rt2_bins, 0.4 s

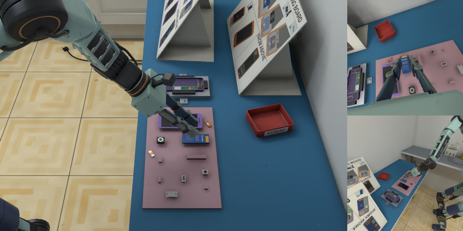R 618 133 878, 66 -12 -74, -18 -98 0, 27. Camera 430 -632 1692, 13 70 -70, 98 -18 0

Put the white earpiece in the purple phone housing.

0 104 61 120 129 129 129 205
